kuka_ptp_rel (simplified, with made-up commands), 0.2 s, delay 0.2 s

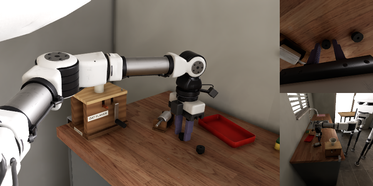R joints -19 96 93 72 83 89 -10, 834 -179 835, -1 0 -100, -67 -74 1, 34. Torso joints 549. Base. Camera 102 -248 1261, 89 26 -38, 30 -95 5

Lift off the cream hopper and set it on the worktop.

PTP_REL {A1 -9.38, A2 2.08, A3 -3.27, A4 13.94, A5 3.69, A6 -3.95, A7 -8.71}
GRIP(55.3)
